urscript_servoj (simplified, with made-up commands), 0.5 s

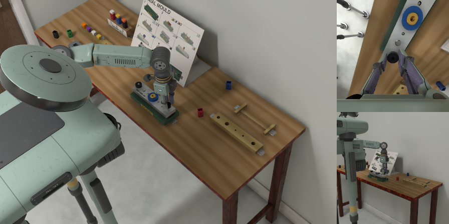R joints -82 112 81 128 67 84 -162, 578 90 95, 0 0 -100, 90 44 0, 28. Torso joints 591. Base. Camera -108 -880 1437, 37 53 -76, 75 -66 -9
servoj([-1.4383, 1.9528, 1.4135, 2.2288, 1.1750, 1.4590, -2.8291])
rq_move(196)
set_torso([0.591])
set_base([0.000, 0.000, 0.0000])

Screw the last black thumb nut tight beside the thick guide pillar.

servoj([-1.4347, 1.9450, 1.4372, 2.2399, 1.1958, 1.4416, -2.8364])
rq_move(255)
set_base([0.000, 0.000, -0.0002])
